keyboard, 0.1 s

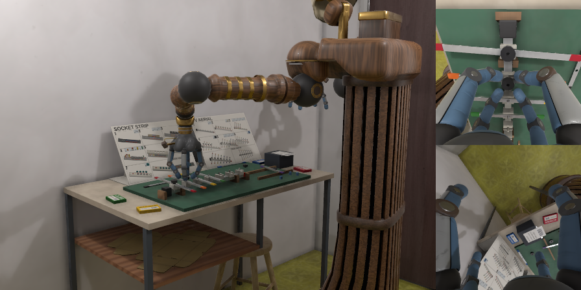R 516 254 2756, 0 100 0, -54 0 -84, 195, tips 0 -110 179, 109 0 179, 0 109 179, -109 0 179. L -136 478 1987, 0 100 0, -100 0 4, 38, tips 0 29 179, 29 0 179, 0 -28 178, -29 0 179. Base. Camera 573, 0 17 98, 100 0 0

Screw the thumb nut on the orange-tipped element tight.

L> q10
